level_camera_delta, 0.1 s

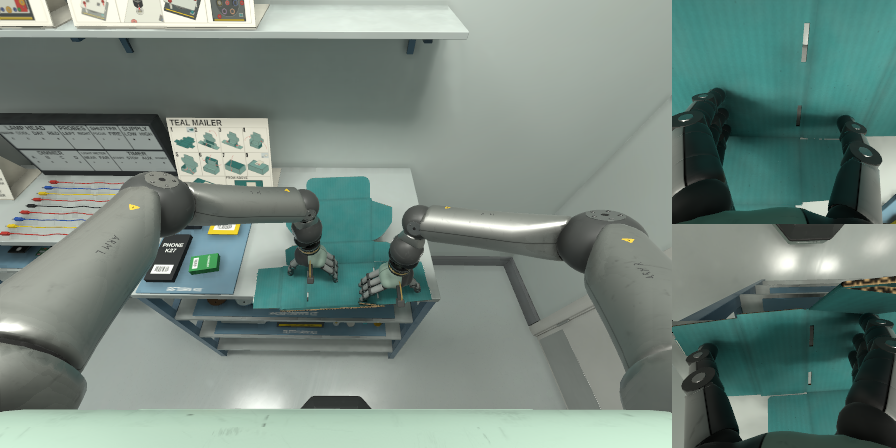R 161 769 343, -2 100 0, -100 -2 -4, 126, tips 0 -85 139, 23 84 141, 0 83 141, -23 83 141. L -72 771 406, 0 100 0, -100 0 1, 124, tips 0 72 146, 23 -70 147, 0 -70 146, -23 -71 147. Base. Head 0 52. Camera 1639, 0 79 61, 100 0 0

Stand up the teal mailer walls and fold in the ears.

R530493513500513500500t500501500i500500499m500500500r500499500 L499508498500500502485t500489503i500506502m500506502r500506502 B500500500
